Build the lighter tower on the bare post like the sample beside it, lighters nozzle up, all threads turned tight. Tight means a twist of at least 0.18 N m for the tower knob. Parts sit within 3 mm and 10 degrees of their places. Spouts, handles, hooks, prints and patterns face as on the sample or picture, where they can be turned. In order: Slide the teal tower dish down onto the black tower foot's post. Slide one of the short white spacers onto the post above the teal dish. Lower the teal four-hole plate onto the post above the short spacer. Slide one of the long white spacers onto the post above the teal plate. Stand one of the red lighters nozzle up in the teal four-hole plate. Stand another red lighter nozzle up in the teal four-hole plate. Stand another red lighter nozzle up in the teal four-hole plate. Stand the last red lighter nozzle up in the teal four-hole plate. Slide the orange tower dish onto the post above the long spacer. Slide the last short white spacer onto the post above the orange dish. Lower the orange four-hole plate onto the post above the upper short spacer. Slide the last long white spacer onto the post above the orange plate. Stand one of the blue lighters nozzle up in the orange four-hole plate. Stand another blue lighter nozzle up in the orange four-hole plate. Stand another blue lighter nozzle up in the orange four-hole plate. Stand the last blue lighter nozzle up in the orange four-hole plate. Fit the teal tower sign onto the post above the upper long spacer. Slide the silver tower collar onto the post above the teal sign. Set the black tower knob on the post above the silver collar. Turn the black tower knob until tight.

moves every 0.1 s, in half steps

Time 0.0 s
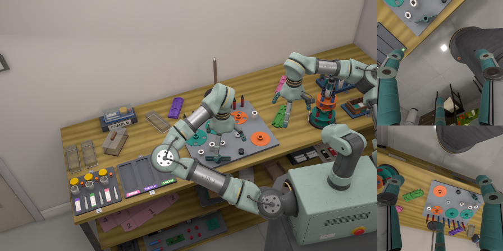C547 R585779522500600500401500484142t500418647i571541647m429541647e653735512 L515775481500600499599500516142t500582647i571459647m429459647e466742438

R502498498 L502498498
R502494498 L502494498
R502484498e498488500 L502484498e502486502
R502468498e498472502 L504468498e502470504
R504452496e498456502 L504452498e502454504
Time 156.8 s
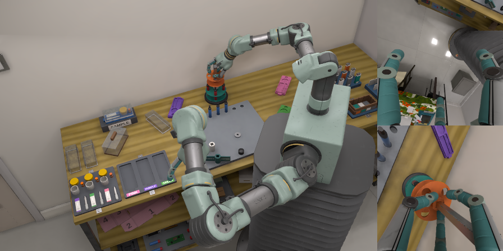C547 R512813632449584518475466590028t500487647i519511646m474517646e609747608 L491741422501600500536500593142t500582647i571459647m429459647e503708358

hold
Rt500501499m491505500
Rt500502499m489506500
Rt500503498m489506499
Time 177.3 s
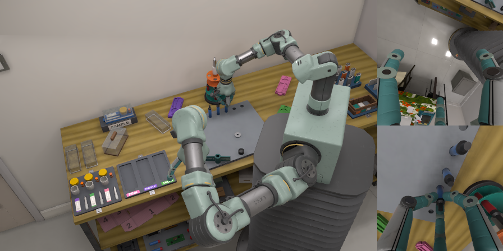C547 R525839601500600500484500599011t500487646i512507646m488507645e591753605 L490741422501600500536500593142t500582647i571459647m429459647e503708358

Ri490494495m510494495
Ri490494494m511494494
hold
R500494498m510494495
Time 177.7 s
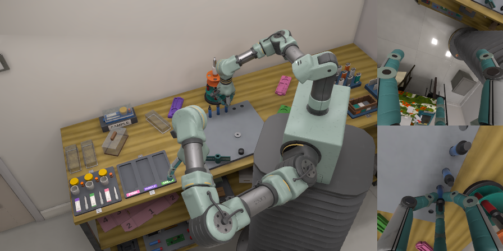C547 R525839601500600500484500599010t500488646i512507646m488507645e591753605 L490741422501600500536500593142t500582647i571459647m429459647e503708358

R500482498
R500466498i491494495m509495495
R502446500
R502430500500502500500t500507497i491495496
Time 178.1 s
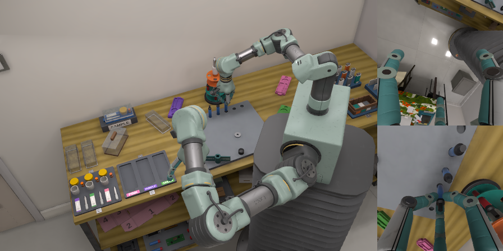C547 R525835601500600500484500599011t500488646i512507646m488507645e592751606 L490741422501600500536500593142t500582647i571459647m429459647e503708358

R502406498500506500500m508495496
R500388502500512500500
R493380520500516500500t500506497i492495496
R481386541498518500500i493496496m507496496
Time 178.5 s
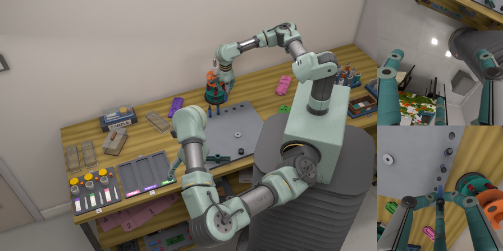C547 R525816602499600500490500599011t500487646i512507646m488507646e594743607 L491741422501600500536500593142t500582647i571459647m429459647e503708358

R469404568498518498500t500505498i494496497m506496497
R458420585500518498500m506497497e447464490
R455432593500516500500
R457440589502514500500t500505498i495497497m505497498
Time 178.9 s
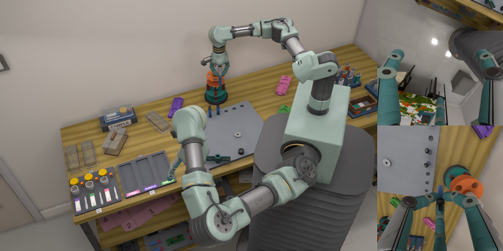C547 R517801617500600499501501600011t500487646i512507646m488507646e587736606 L490741422501600500536500593142t500582647i571459647m429459647e503708358

R471468566502512500500t500504498
R483496541502508500500m504497498
R495510518i496497498
hold
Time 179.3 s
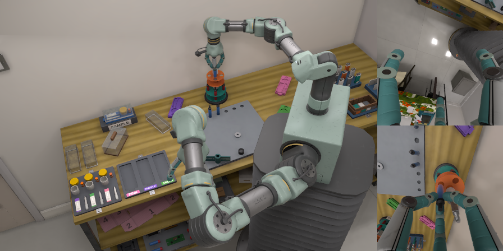C547 R513798626500600499507501600012t500487646i512507646m487507646e580736604 L490741422501600500536500593142t500582647i571459647m429459647e503708358

hold
Ri495497498
hold
hold
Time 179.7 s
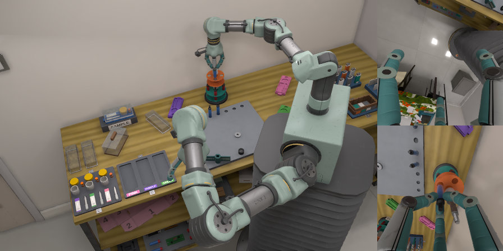C547 R513798626500600500507500600012t500487646i512507646m487507646e580736604 L491741422501600500536500593142t500582647i571459647m429459647e503708358

hold
hold
R504498498
Rt500503498i496498498m504498498
hold
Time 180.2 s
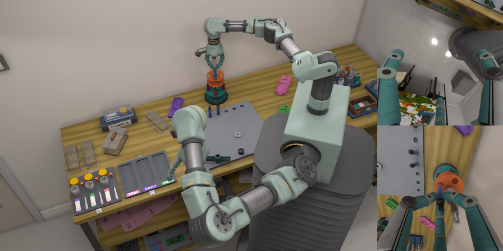C547 R513798626500600500507500600012t500487646i512507646m487507646e581736604 L490741422501600500536500593142t500582647i571459647m429459647e503708358

hold
Rt500505498i494496497m506497497
Rt500507497i492495496m508496496
R502500496502500500500i492495495m508495495
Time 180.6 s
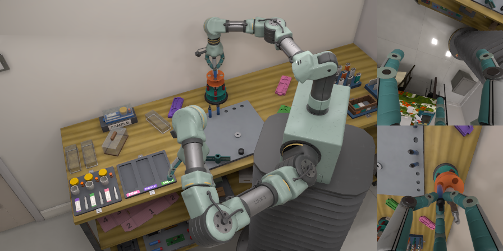C547 R513798626500600500507500600011t500487646i512507646m488507646e581736604 L490741422501600500536500593142t500582647i571459647m429459647e503708358

R500508496504500500500m508495496
R500516496506500500500
R500520496
R500522496
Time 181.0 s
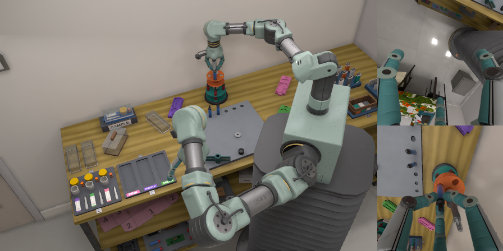C547 R513802626500600503507497600011t500487646i512507646m488507646e581737604 L490741422501600500536500593142t500582647i571459647m429459647e503708358

R502524498t500507497i492495496
R502530498
R502536498502500500500
R502534496
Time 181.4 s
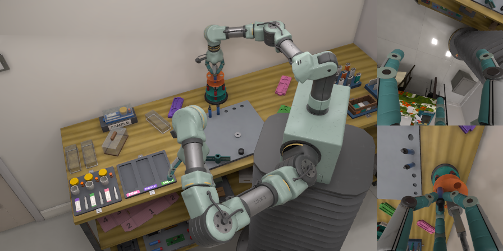C547 R513808626500600503507497600011t500487646i512507646m488507646e581740604 L490741422501600500536500593142t500582647i571459647m429459647e503708358

R502526496
R502516498t500506497i493496496m507496496
hold
hold
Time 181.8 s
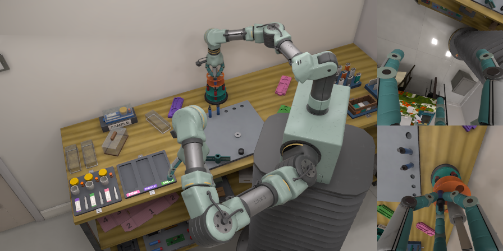C547 R513811626500600503507497600011t500488646i512507646m488507646e580742604 L490741422501600500536500593142t500582647i571459647m429459647e503708358

hold
hold
Rt500495500i504503500m495503500
Rt500489499i507504499m493504499
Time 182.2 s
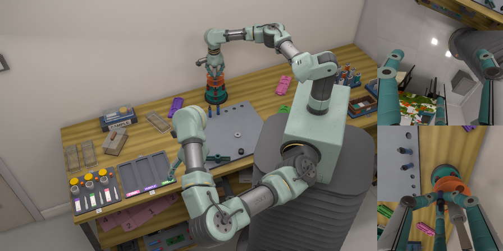C547 R513811626500600503507497600012t500487646i513508646m487507645e580742604 L490741422501600500536500593142t500582647i571459647m429459647e503708358

Rt500491498i507504499m493504499
Rt500492500i507504500m494504500
Rt500499501i502501501m498501501
Rt500501502m500500502
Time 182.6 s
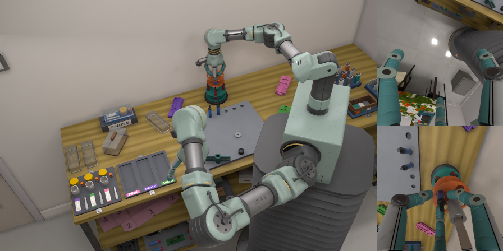C547 R513811626500600503507497600030t500477645i520512645m480512645e580742604 L490741422501600500536500593142t500582647i571459647m429459647e503708358

Ri498499501m502499501
Rt500502501m502499501
hold
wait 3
R502474498
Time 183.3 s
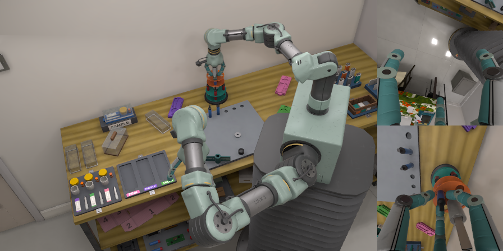C547 R513811626500600503507497600026t500479647i518511646m482511647e580742604 L490741422501600500536500593142t500582647i571459647m429459647e503708358

R502452496
R503444488500498500500
R504460474498496500500
R503498454498490500500
